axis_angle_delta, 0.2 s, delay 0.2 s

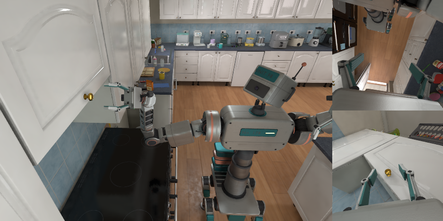R 387 -754 1607, 78 -42 47, -52 0 86, 76. L 327 218 1374, 0 0 -100, 0 100 0, 144. Camera 1022 -493 1954, -84 -5 -54, -5 100 -1

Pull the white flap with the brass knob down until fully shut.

right position: -2.4 6.3 -1.5; rotation: 0.25 0.97 0.06 0.1
left position: 0.0 0.0 0.0
